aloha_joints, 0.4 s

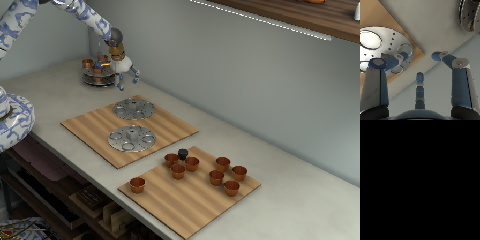R joints 7 38 -10 97 39 33 -66, 623 -80 104, 35 16 -92, 86 33 38, 57, tips 0 -37 147, 32 18 147, -32 18 146. Torso joints 572. Base. Camera -447 -1431 917, 63 60 -50, 70 -71 4
[0.114, 0.663, -0.182, 1.694, 0.681, 0.582, -1.149, 0.40, 0.000, -0.037, 0.147, 0.032, 0.018, 0.147, -0.032, 0.018, 0.146, 0.572, 0.000, 0.000, 0.000]

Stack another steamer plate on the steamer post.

[0.457, 0.651, -0.004, 1.813, 0.848, 0.492, -1.567, 0.40, 0.000, -0.036, 0.147, 0.032, 0.018, 0.146, -0.032, 0.019, 0.146, 0.572, 0.000, 0.000, 0.000]
